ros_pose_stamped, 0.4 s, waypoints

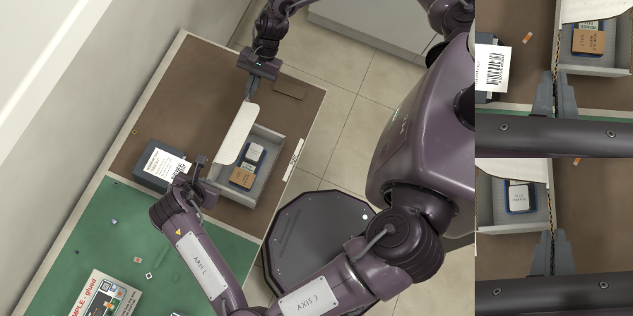R 469 -143 167, 0 53 -85, 100 0 0, 2. L 470 144 166, 0 -53 -85, -100 0 0, 3. Base. Camera 296 472 1345, 10 -34 -94, -91 -41 5
right_pose: {position: {x: 0.4693, y: -0.1427, z: 0.1670}, orientation: {x: -0.680, y: -0.681, z: -0.194, w: 0.192}}
right_gripper: {position: 0.0018}
left_pose: {position: {x: 0.4702, y: 0.1441, z: 0.1661}, orientation: {x: 0.679, y: -0.680, z: 0.196, w: 0.195}}
left_gripper: {position: 0.0027}
base: {forward: 0.0000, left: 0.0000, turn_left: 0.000}

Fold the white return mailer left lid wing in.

right_pose: {position: {x: 0.4615, y: -0.1429, z: 0.1660}, orientation: {x: -0.713, y: -0.644, z: -0.220, w: 0.172}}
right_gripper: {position: 0.0001}
left_pose: {position: {x: 0.4626, y: 0.1437, z: 0.1651}, orientation: {x: 0.713, y: -0.644, z: 0.218, w: 0.171}}
left_gripper: {position: 0.0000}
